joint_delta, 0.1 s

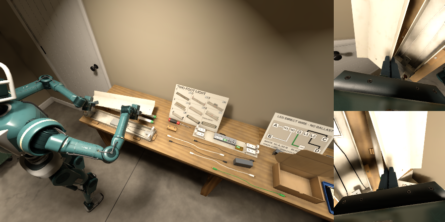R joints 33 55 -32 95 -132 63 -78, 576 -380 127, 61 2 -79, 77 21 60, 2. L joints 81 7 -101 99 -132 100 22, 468 13 127, 54 29 -79, -77 -21 -60, 2. Torso joints 488. Base. Camera -10 -916 1050, 58 30 -76, 47 -88 1

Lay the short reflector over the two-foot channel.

R499500501502497500503498 L501499497502497503501498 B453517454
